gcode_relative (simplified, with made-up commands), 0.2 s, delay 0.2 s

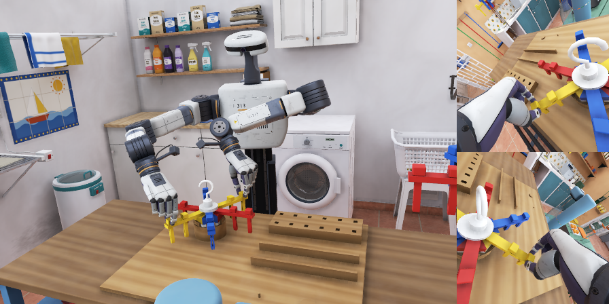R 722 -214 109, 1 0 -100, 72 69 1, 5, tips 17 33 124, 16 61 125, 6 45 62, -10 43 56, -22 42 51. L 537 -22 109, 1 1 -100, -71 -70 -2, 5, tips 17 -33 124, 15 -61 125, 6 -45 62, -10 -43 56, -22 -42 51. Base. Camera 1635 103 570, -95 -14 -28, -12 99 -8

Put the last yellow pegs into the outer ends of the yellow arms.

T1 G91 G1 X-0.4 Y0.1 Z8.7 A0.0 B0.0 C0.0 S7.9
T1 M100 (thumb) 0.0 0.8 -0.7
T1 M100 (index) 0.6 0.0 0.2
T2 G91 G1 X-0.3 Y-0.2 Z9.2 A0.0 B0.0 C0.0 S8.3
T2 M100 (thumb) 0.0 0.8 0.1
T2 M100 (index) -0.1 0.6 0.2
